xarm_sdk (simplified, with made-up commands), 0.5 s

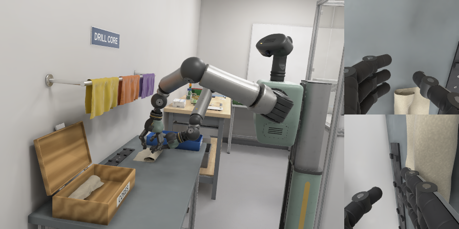R 650 -134 58, 91 1 -41, -41 -2 -91, 26, tips 0 -36 142, 23 8 155, 0 7 155, -23 7 155. L 607 102 116, 13 0 -99, 99 2 13, 31, tips 0 25 145, 23 -23 147, 0 -23 146, -23 -23 146. Base. Camera 209 1459 534, 21 -96 -17, -97 -23 7
right.set_servo_cartesian([650.5, -133.6, 57.9, -114.5, -0.5, -89.0])
right.set_gripper_position(173)
right.move_thumb(0.0, -36.4, 142.5)
right.move_index(23.0, 7.7, 155.3)
right.move_middle(0.0, 7.0, 154.8)
right.move_ring(-23.0, 7.4, 155.3)
left.set_servo_cartesian([606.9, 102.1, 116.2, 172.6, 0.0, 91.0])
left.set_gripper_position(206)
left.move_thumb(0.0, 25.0, 144.7)
left.move_index(23.0, -22.6, 146.6)
left.move_middle(0.0, -23.3, 146.2)
left.move_ring(-23.0, -23.2, 146.4)
base.move(0.0, 0.0, 0.0)

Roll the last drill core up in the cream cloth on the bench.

right.set_servo_cartesian([669.6, -133.6, 53.4, -113.9, -0.7, -89.0])
right.set_gripper_position(227)
right.move_thumb(0.0, -36.6, 142.9)
right.move_index(23.0, 8.7, 155.4)
right.move_middle(0.0, 15.5, 156.9)
right.move_ring(-23.0, 9.2, 155.7)
left.set_servo_cartesian([607.4, 101.9, 115.9, 172.6, 0.0, 91.0])
left.set_gripper_position(208)
left.move_thumb(0.0, 25.5, 144.7)
left.move_index(23.0, -22.7, 146.6)
left.move_middle(0.0, -23.9, 146.1)
left.move_ring(-23.0, -23.8, 146.7)
